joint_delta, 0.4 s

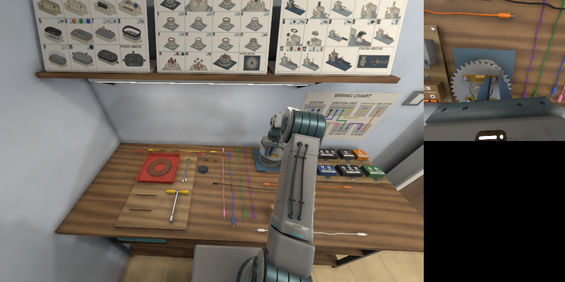R joints 16 51 2 76 -3 54 -20, 660 -162 101, 0 -1 -100, -12 99 0, 18. Torso joints 591. Base. Head 2 41. Camera 8 154 761, 75 3 -66, 4 -100 0

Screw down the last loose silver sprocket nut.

R569508618499384510059500 B500500500
